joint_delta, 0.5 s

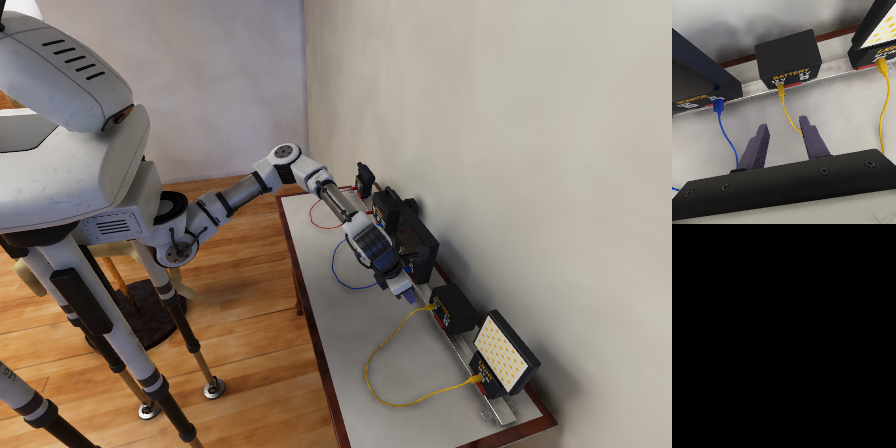R joints -26 109 93 103 -77 -77 -81, 798 -219 158, 51 1 -86, 0 -100 -1, 42. Torso joints 590. Base. Camera 459 -693 805, 23 75 -62, 96 -28 2

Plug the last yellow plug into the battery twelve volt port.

R489497459533496456482535 T499
